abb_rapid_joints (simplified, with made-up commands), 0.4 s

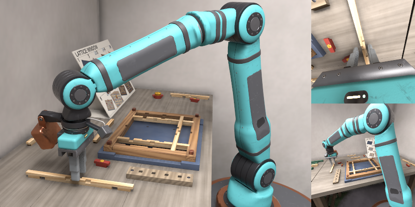R joints -36 12 98 0 69 43, 630 413 833, 0 0 -100, 11 99 -1, 28. Camera 398 1089 1264, 5 -95 -32, -100 -7 4
MoveAbsJ [-36.0,12.4,98.2,-0.2,69.4,42.5], v10, fine, tool0;
g_MoveTo 28.5;

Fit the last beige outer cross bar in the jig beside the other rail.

MoveAbsJ [-36.0,12.9,99.5,-0.2,67.6,42.5], v50, fine, tool0;
